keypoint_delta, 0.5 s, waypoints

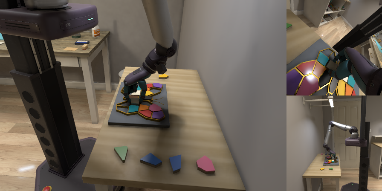R -29 404 602, 0 100 -1, -100 0 -5, 18, tips 15 23 124, 15 66 125, 7 45 63, -10 42 56, -22 42 51. Base. Camera 444, 1 54 84, 100 -2 0

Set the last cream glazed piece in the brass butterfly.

R500502500485501500514501501t500502500i500498500m500500500r500500500l501499500
